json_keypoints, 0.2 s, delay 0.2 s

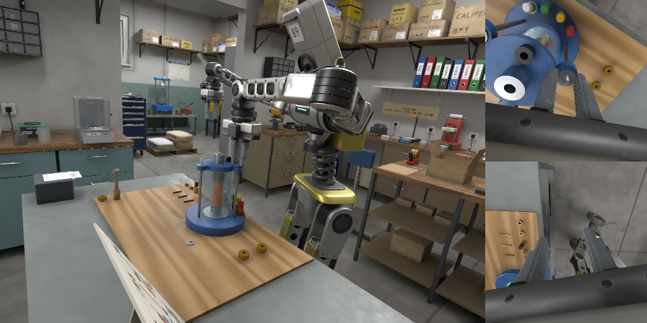R 400 -349 1151, 0 0 -100, -76 -65 0, 47. L 378 168 1081, 0 0 -100, -64 77 0, 22. Base. Camera 573 960 1301, -25 -93 -26, -97 23 9
{"right": {"points": [399.7, -349.7, 1270.8, 425.1, -327.8, 1150.9, 374.3, -370.8, 1150.7]}, "left": {"points": [377.4, 167.7, 1200.8, 364.0, 184.5, 1080.9, 391.1, 151.9, 1080.8]}, "base": [0.0, 0.0, 0.000]}

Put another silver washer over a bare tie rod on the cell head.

{"right": {"points": [399.7, -349.7, 1270.7, 425.2, -327.8, 1150.8, 374.3, -370.8, 1150.7]}, "left": {"points": [377.3, 168.2, 1194.9, 370.9, 175.9, 1074.9, 383.7, 160.5, 1074.9]}}
